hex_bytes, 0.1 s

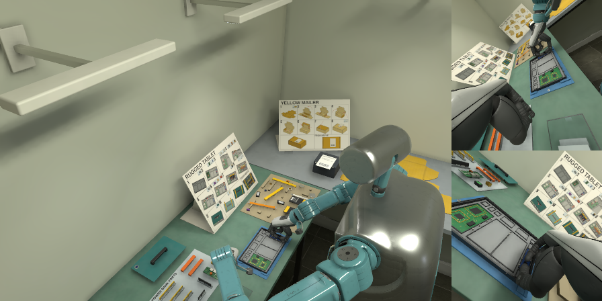R 205 1138 1042, -3 100 -8, -84 2 55, 2, tips 18 33 107, 18 57 108, 6 45 63. L 3 1075 832, 0 100 0, -13 0 -99, 0, tips 21 -44 80, 18 -47 124, 6 -43 74. Base. Camera 1145, -1 55 84, 100 2 0

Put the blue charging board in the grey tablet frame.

800800800800800800EDF8007E37FF7FF8258008007F9819800800800800800800FFF800800800800800800800800800800800800
